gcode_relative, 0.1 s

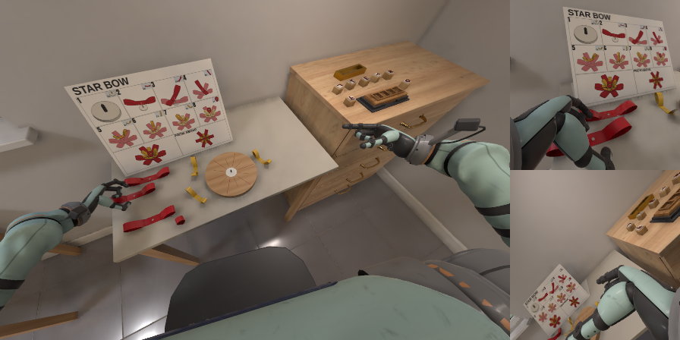R 352 -322 265, 23 97 -7, 91 -25 -34, 61, tips 13 -11 103, 13 89 104, 5 37 63. L 440 308 39, 16 -69 -71, -97 -24 1, 36, tips 12 -6 94, 13 -72 95, 5 -37 63. Base. Camera 129 -18 553, 52 -15 -84, -23 -97 3

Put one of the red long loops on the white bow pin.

T1 G91 G1 X0.0 Y0.0 Z0.0 A0.0 B0.0 C0.0 S60.5
T2 G91 G1 X1.5 Y-1.8 Z-2.6 A-0.2 B0.3 C3.5 S35.9
